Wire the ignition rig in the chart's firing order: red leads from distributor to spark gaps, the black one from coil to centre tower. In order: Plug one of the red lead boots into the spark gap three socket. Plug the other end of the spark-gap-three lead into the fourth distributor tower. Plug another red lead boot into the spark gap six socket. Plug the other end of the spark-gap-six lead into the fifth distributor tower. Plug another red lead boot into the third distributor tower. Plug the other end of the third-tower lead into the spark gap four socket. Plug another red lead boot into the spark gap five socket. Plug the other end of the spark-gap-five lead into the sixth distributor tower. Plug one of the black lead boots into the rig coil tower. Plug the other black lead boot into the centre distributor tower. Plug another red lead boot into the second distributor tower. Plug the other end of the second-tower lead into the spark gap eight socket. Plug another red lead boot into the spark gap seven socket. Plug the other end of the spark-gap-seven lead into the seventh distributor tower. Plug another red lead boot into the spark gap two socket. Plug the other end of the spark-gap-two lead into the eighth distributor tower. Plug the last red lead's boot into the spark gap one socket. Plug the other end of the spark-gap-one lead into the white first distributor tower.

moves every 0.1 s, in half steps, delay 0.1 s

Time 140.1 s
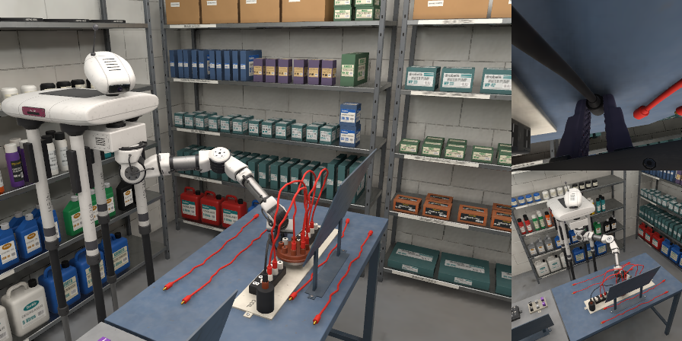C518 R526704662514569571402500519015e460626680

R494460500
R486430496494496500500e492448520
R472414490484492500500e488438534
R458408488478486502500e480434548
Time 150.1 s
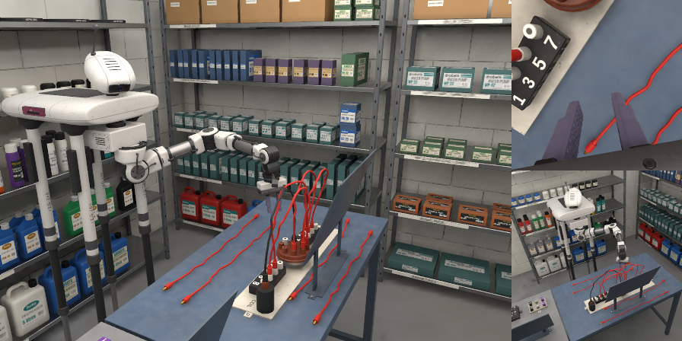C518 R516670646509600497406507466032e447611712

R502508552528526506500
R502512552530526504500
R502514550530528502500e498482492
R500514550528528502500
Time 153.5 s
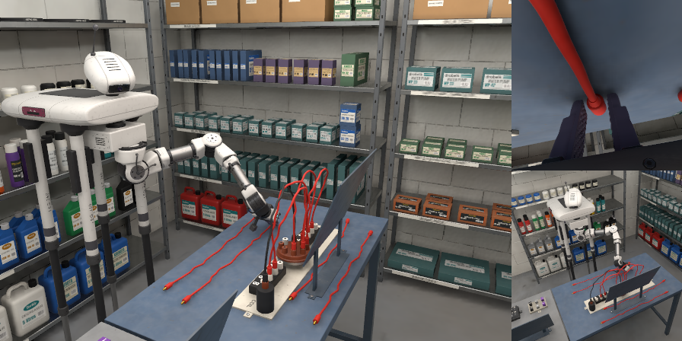C518 R518704688534570563412500547017e448618713

hold
hold
hold
R496482502
R496456502e492464502
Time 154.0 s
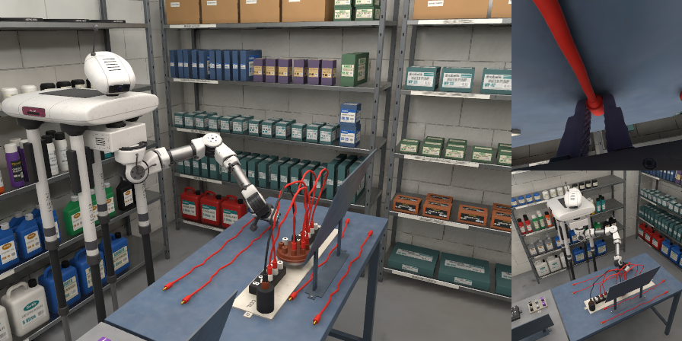C518 R518704688534570563412500547015e448618713

R500426494494496502500
R500414484484490502500
R502424474476486502500
R504442468470482504500
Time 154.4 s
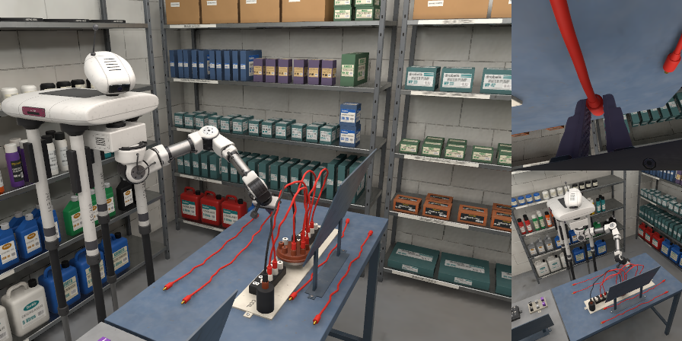C518 R517686685529577557409503542015e444609715

R502456464468480504500
R502464462466480504500
R502468462466482504500e496500506
R502470462466482504500
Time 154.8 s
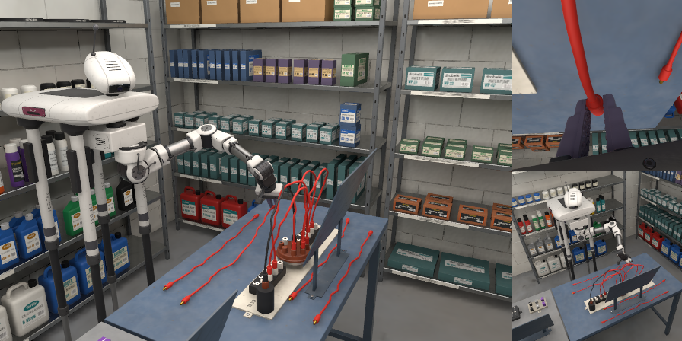C518 R518679678520588542404509528015e443609716

R504468462468482504500
R504468462468480504500
R504468462466480504500
R502470462466480502500
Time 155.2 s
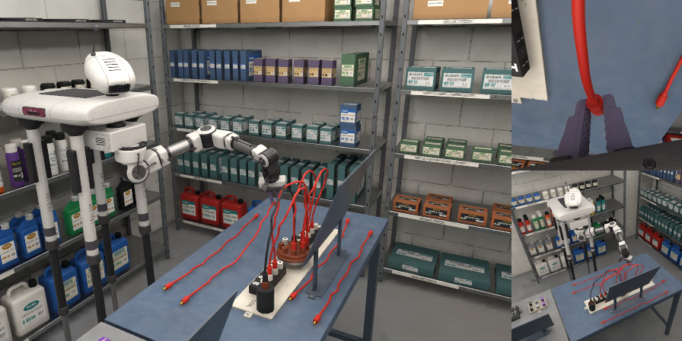C518 R519671669513597519401511510015e443610717

R502470460466480502500
R504470460468480502500e498506506
R504472460468480502500e498506506
R504472460468478500500
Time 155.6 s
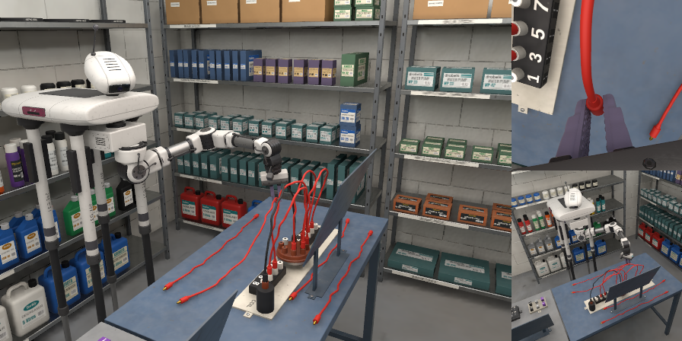C518 R520665661511599500401511494015e443612718

R502474460468478500500
R502476458468478498500
R502480458470476498500
R502482458470474498500
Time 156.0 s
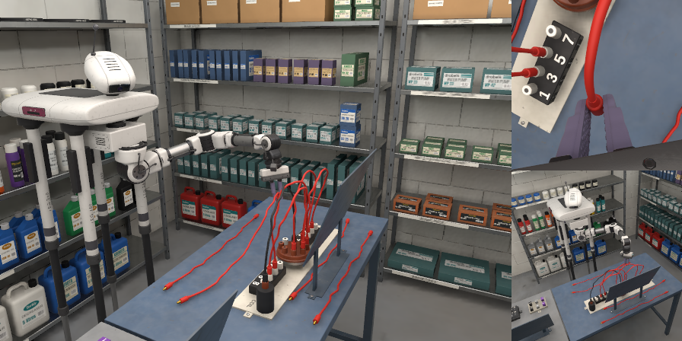C518 R520660653514597479403509475015e442615721

R500486458472474496500e488512518
R500490458474474494500
R498494460476472492500
R498498460476470492500
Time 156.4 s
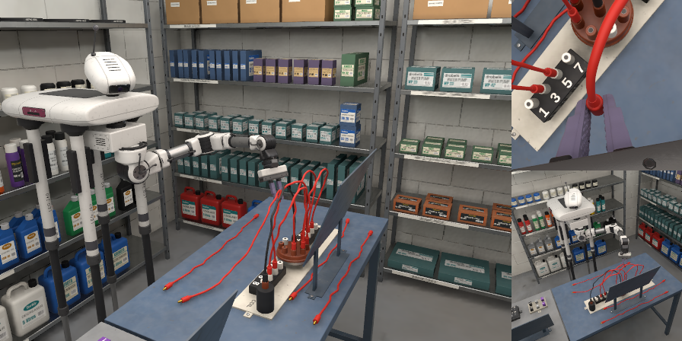C518 R521657644523590464411505455015e440618724

R498504460478468490500
R496510462482468490500
R494514462484468490500
R496516462486466488500e498494502
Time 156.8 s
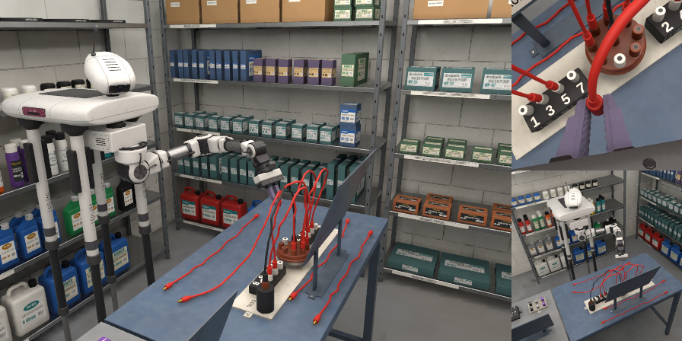C518 R520659634541581459426504433015e438621727

R500518460486466488500e506494492
R504522458486466488500e512502486
R518530454486468490500e524516472
R534536450486470490500e536530456
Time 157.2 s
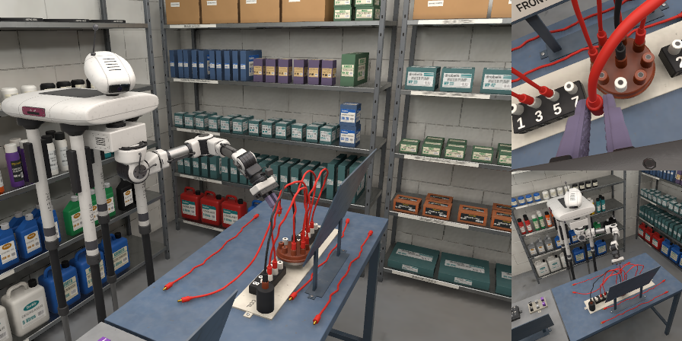C518 R522664625558573464445502416015e441622724

R548538452492480494500e538530450
R556540460e534528450
R546536474e524522462
R530532486
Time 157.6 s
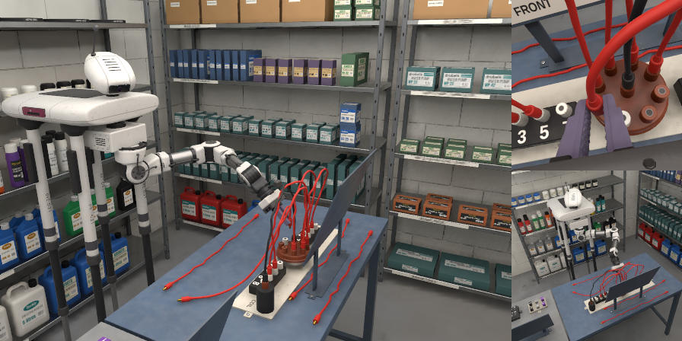C518 R532671617563570467453500412015e447626716

R514518494
R502508498
hold
R500500502
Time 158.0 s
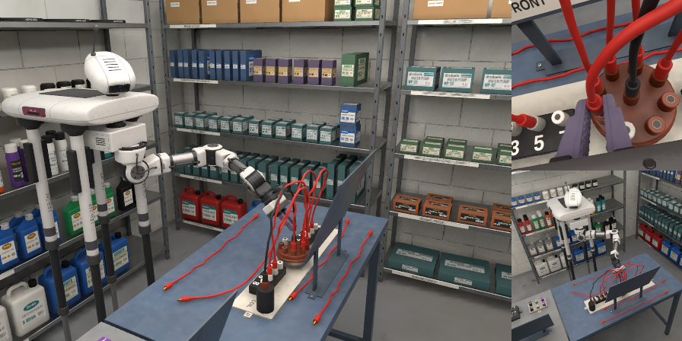C518 R534675616563570467453500412015e449629712

hold
hold
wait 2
R502510500494500496500
R502518498490500494500
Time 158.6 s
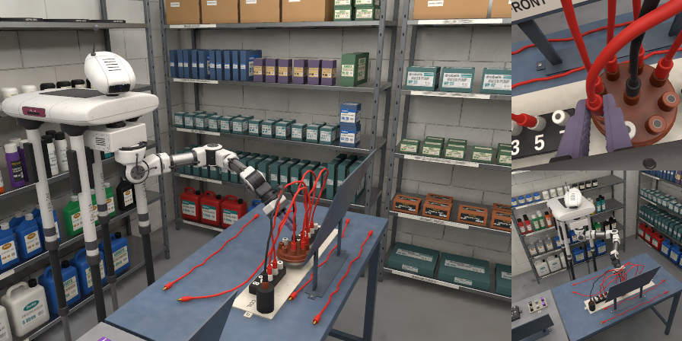C518 R534675616563570467453500412015e449629712

R500520498492500496500
R498514498496500498500
R498510502
R496506502
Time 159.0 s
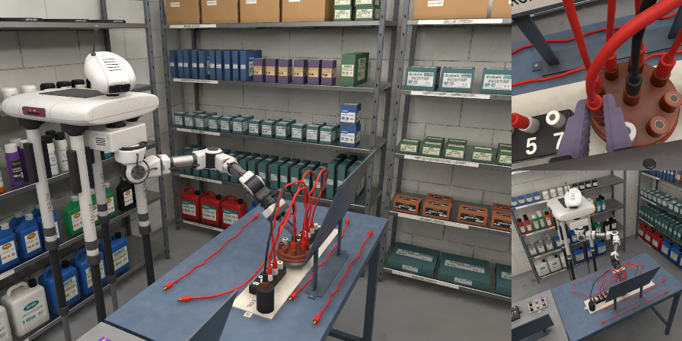C518 R534679616565566463453497412015e448635714

R500506500
R504506498
R504506498
R502508500
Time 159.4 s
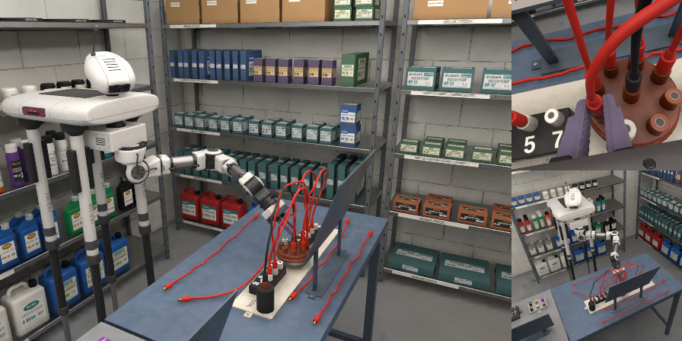C518 R534679616565566463453497412015e448635714

hold
R502508500
hold
hold
R502518500498500498500
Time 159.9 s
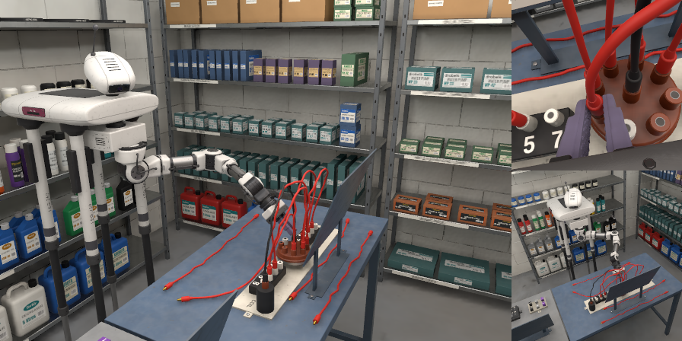C518 R534679616565566463453497412015e448636715

R502526500e498512502
R502526498502500502500
R504528498506500510500
R504530498508500512500
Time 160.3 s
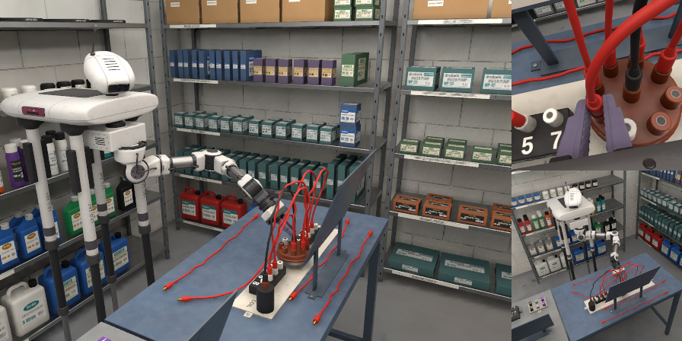C518 R534680616567564462453498412015e447637715

R504528498508500514500
R506524498508500514500
R504518498506498512500
R504512498502498506500
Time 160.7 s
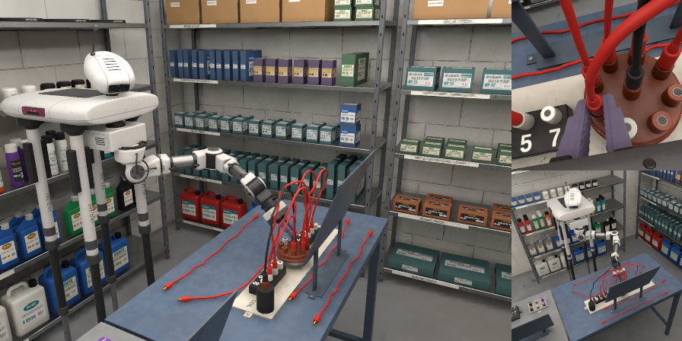C518 R534682616561571465453498412015e449633712

R504506498500500502500
R502502498498500498500
R502498498496500494500
hold
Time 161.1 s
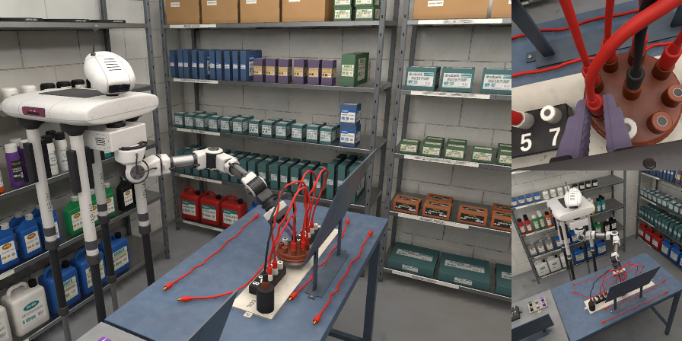C518 R534682616562571465453498412015e449634713

R502496498
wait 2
R502500498
R502502498500500498512
hold
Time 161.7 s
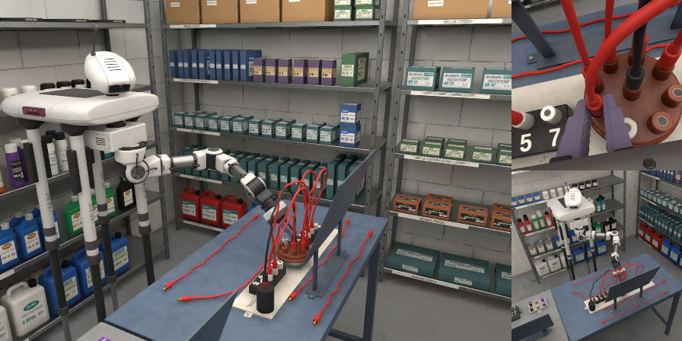C518 R534682616562570465453497412015e449634713

R502504498
hold
R502502500
hold
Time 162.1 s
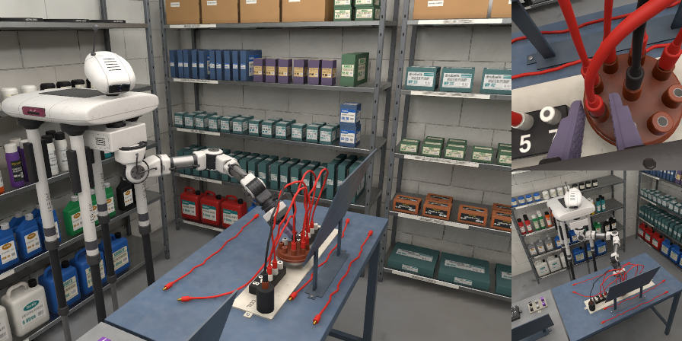C518 R534682615563570465453498412027e449635712

R498496502
R486482508e494482512
R468464520e484472530
R444454534500500502500
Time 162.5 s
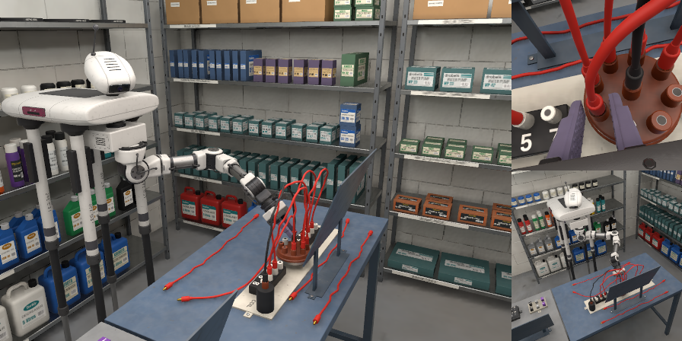C518 R533681616563569465453498412027e448633714

R428454542500500504505e462466556
R432446546502496514500
R444436544506492528500
R458430534508490536500
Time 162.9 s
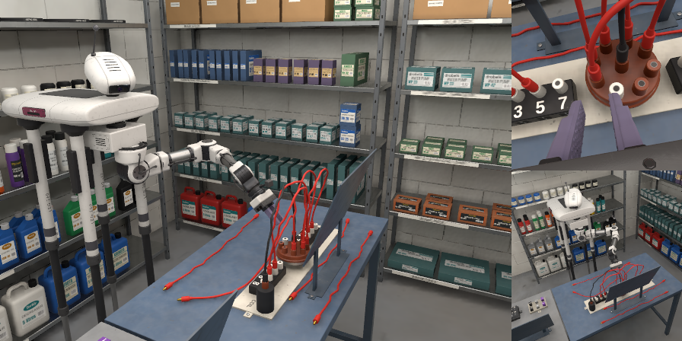C518 R520670624560572466455496411027e441625724

R464436522508488538500
R458444502508488538500e508444474
R446452484508490538500e516448460
R430466462508490538500e520456452
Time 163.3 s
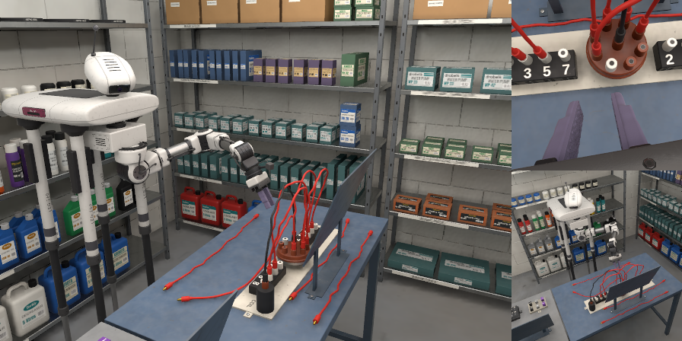C518 R511657629542587474464490407032e440613722

R416478443508488536500e524466446
R410486433508488536500e526470440
R408490427506490534500e528480436
R408494425506490534500e528488432
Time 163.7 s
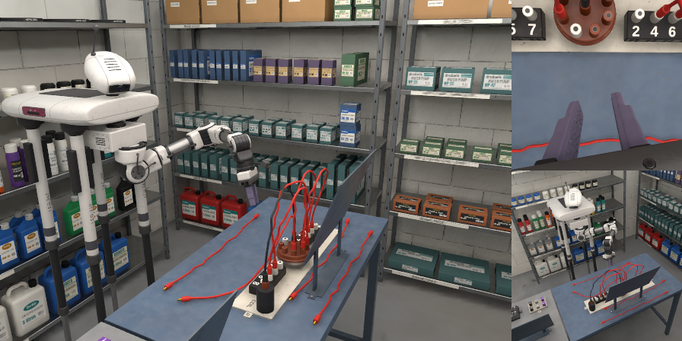C518 R494651618519596481475486404032e445605711

R411498423506490534500e528492426
R415506421508490536500e529498422
R417512417508490536500e531512418
R421520415506488536500e529520416
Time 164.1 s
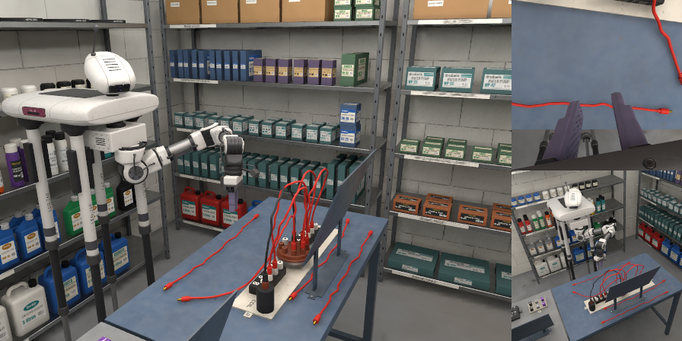C518 R473651599492599487488486402032e453604691

R427526414506488536500e525526416
R433534414506488536500e523536414
R437540412506490536500e519544414
R443546414506490534500
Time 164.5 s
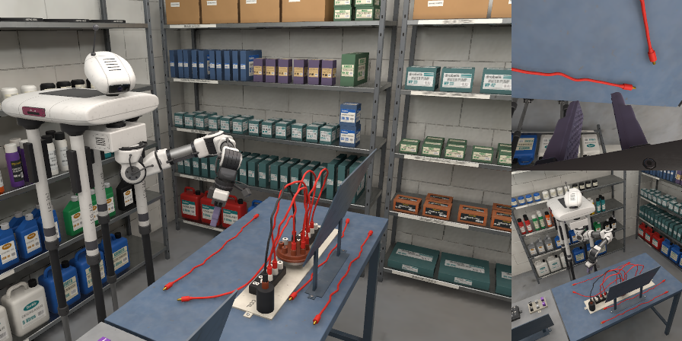C518 R458657580467594489500489401032e458611673

R447550414506488534500
R451554414506488534500
R453556412506490534500e495562416
R457560416506490532500e489560418
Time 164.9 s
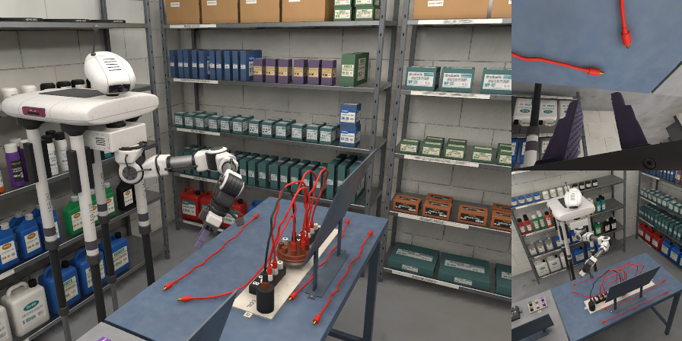C518 R448667564447584490509494401032e460621659

R465566424504490528500
R484578446502492520500
R504590470500494512500
R514582490e492542482
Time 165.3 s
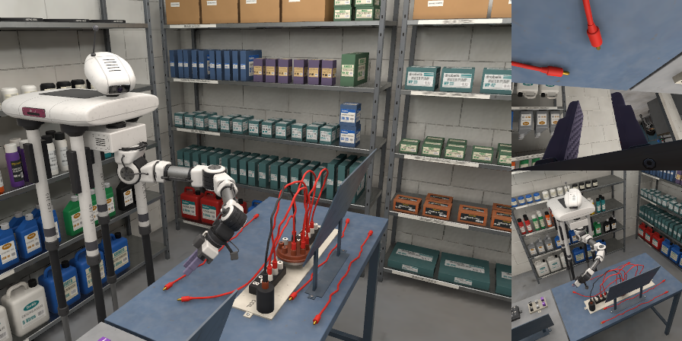C518 R441682548431572489516500401032e457635642

R516564500
R510532502500500500500
hold
R500500500
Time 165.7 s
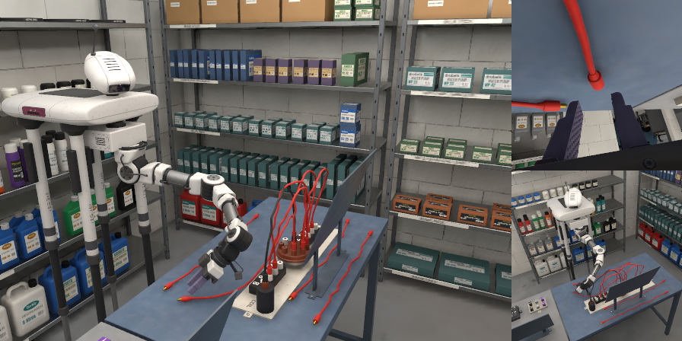C518 R443695547430570488517501402032e456642639

hold
R500502500500500498495
R492514498500498498500
R484526496500496500500
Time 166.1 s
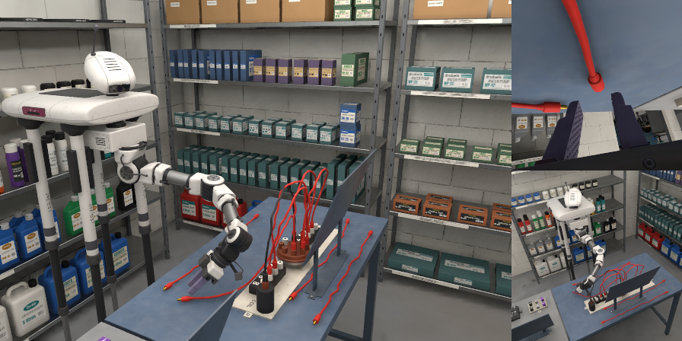C518 R443696547430570488518501402032e456642639

R480530494
R482530496500496500500
R488528498
R498522500
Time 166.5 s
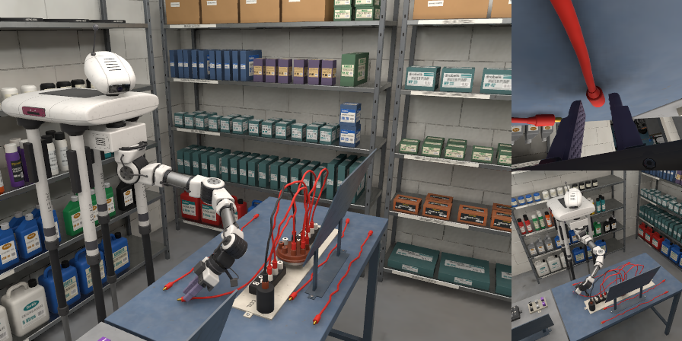C518 R439703546430570486520501402027e455646640

R500514500
hold
R500504500500500500473
hold
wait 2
